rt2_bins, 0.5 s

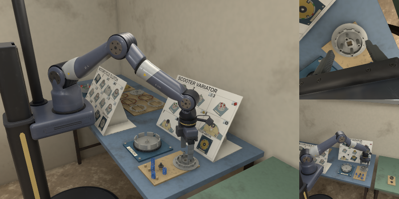R 401 -507 67, 0 0 -100, -35 -94 0, 78. Base. Camera -159 -1182 639, 47 80 -37, 86 -51 -2

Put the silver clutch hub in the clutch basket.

0 127 128 109 128 128 128 74 128 128 128
